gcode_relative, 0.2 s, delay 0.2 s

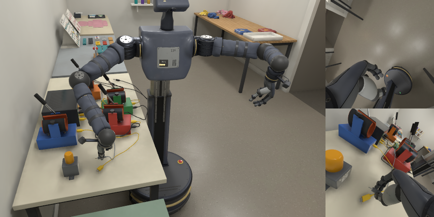R 436 -384 872, 0 -10 -99, -100 -6 0, 6, tips 14 35 125, 24 56 126, 7 57 125, -10 43 56, -22 42 51. L 441 372 1132, -24 -63 -74, 14 -78 61, 29, tips 15 -25 124, 23 -68 126, 6 -69 125, -10 -40 66, -22 -39 59. Base. Camera 1382 -284 1711, -84 18 -52, 18 98 4

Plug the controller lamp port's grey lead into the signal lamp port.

T1 G91 G1 X0.0 Y0.0 Z0.0 A0.0 B0.0 C0.0 S0.0
T2 G91 G1 X0.0 Y0.0 Z0.0 A0.0 B0.0 C0.0 S29.0
